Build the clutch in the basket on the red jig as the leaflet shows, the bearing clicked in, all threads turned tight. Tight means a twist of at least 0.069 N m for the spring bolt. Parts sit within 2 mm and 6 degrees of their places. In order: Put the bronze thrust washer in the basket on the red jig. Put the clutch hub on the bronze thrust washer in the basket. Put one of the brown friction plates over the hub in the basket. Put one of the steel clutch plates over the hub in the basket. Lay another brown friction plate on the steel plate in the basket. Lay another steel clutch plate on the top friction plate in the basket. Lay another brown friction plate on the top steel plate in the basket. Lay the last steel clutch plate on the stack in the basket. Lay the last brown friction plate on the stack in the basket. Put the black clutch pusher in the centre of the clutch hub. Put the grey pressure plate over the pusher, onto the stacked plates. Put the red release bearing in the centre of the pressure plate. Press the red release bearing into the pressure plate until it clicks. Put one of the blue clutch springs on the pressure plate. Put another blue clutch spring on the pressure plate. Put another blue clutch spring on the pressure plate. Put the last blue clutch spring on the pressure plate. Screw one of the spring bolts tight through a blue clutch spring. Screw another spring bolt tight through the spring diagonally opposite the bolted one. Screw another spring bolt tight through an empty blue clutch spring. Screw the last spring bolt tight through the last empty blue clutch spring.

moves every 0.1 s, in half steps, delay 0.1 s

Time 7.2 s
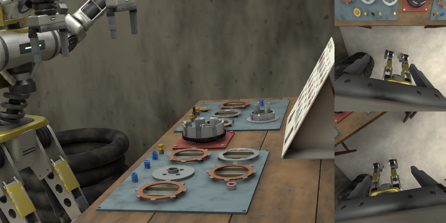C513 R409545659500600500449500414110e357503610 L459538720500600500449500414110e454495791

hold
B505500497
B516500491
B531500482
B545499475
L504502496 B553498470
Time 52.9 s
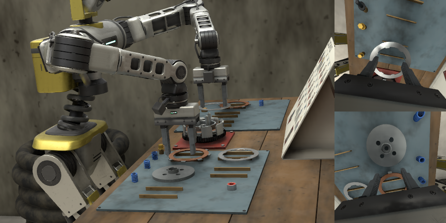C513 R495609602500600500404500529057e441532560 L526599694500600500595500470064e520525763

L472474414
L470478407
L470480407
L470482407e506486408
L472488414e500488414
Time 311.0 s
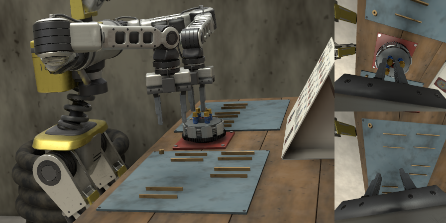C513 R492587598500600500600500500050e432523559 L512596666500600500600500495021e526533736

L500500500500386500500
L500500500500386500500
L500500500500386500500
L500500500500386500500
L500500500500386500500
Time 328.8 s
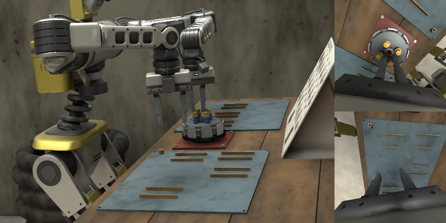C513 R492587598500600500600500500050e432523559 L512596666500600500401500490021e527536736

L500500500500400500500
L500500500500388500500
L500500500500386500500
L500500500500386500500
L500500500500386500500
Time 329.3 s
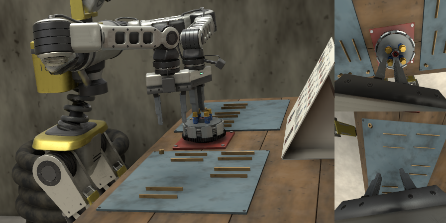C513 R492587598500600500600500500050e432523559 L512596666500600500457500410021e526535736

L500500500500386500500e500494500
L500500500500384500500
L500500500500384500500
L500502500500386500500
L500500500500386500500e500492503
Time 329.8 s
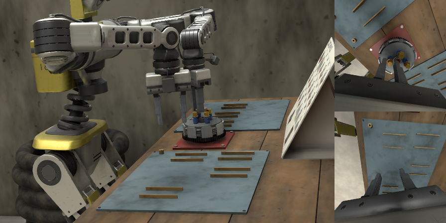C513 R492587598500600500600500500050e432523559 L512596666500600500560500420021e526535736

L500500500500386500500
L499498499500386500500
L500500500500386500500
L500500500500386500500
L500500500500386500500
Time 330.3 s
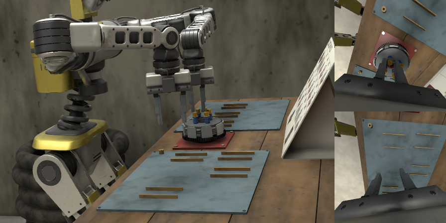C513 R492587598500600500600500500050e432523559 L512596666500600500599500517021e526533736

L500500500500386500500e499488499
L500500500500386500500
L500500500500386500500
L499500501500386500500
L500500500500386500500
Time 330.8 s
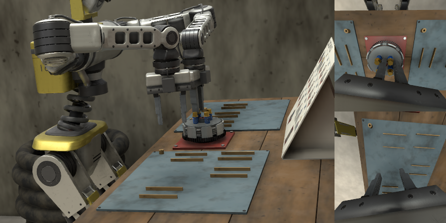C513 R492587598500600500600500500050e432523559 L512596666500600500531500595021e526532736

L500500500500386500500
L500500500500386500500
L500500500500404500500
L500500500500448500500
L500500500500484500494
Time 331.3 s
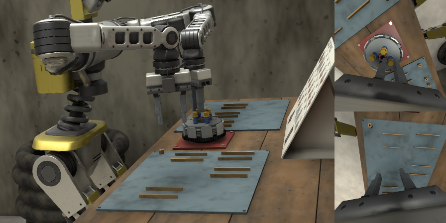C513 R492587598500600500600500500050e432523559 L512596666500600500447500584021e526531736

hold
L500500500500500500495
hold
L501500499500500500496
hold
L501500499500518500496
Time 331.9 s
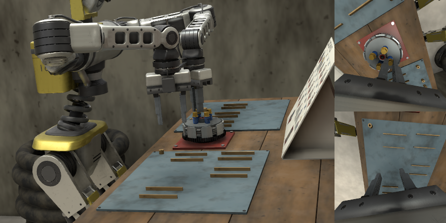C513 R492587598500600500600500500050e432523559 L512596666500600500445500584012e526531736

L501500499500564500500
L501500499500600500500e500498500
L501500499500612500500
L500500500499614499500
L500500500499614499500
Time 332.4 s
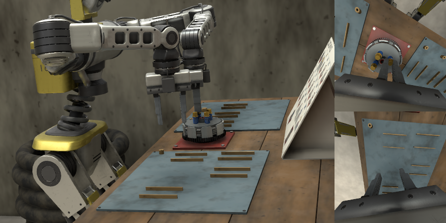C513 R492587598500600500600500500050e432523559 L512596666500600500528500596012e526532736

L500500500500614500500
L501500499500616500500
L500500500500616500500
L500500500500614500500
L501500501500614500500e500496503
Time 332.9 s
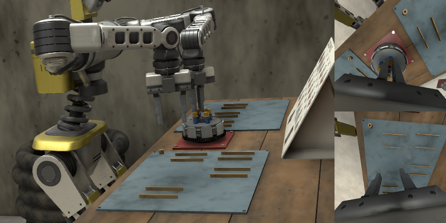C513 R492587598500600500600500500050e432523559 L512596666500600500598500519012e526534736

L503500500500614500500
L501500499500614500500
L503500500499614499500
L503500500499614499500
L503500500500614500500
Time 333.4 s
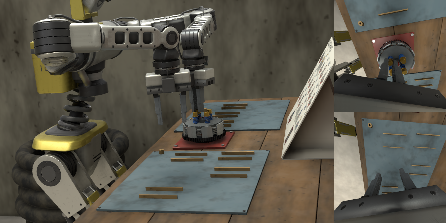C513 R492587598500600500600500500050e432523559 L512596666500600500562500422012e526534736

L503500500500614500500
L503500500499614499500
L503500500499614499500e500496503
L501500499499614499500
L501500499501614499500
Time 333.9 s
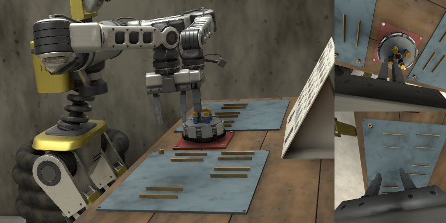C513 R492587598500600500600500500050e432523559 L512596666500600500459500409012e526535736

L501500499500614500500
L501500499500614500500
L501500499499614499500
L501500499499598499500
L501500499500552500500
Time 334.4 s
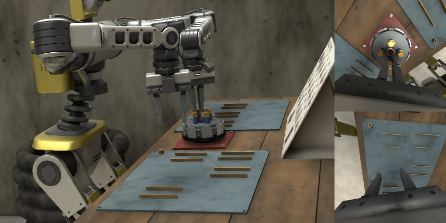C513 R492587598500600500600500500050e432523559 L512597666500600500401500489012e527536736

L501500499500514500500
hold
hold
L501500499500500500510
L501500499500500500509
hold
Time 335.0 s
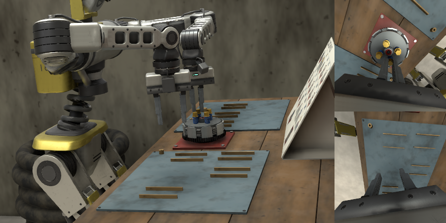C513 R492587598500600500600500500050e432523559 L512596666500600500400500496022e527536736

hold
L500500500500482500500
L500500500500436500500e500492503
L500500500500400500500
L500500500500388500500
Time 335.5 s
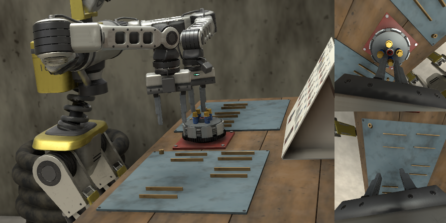C513 R492587598500600500600500500050e432523559 L512596666500600500407500464021e526535736

L499500501500386500500
L499500501500386500500
L500500500500386500500
L500500500500386500500
L500500500500386500500e500492503
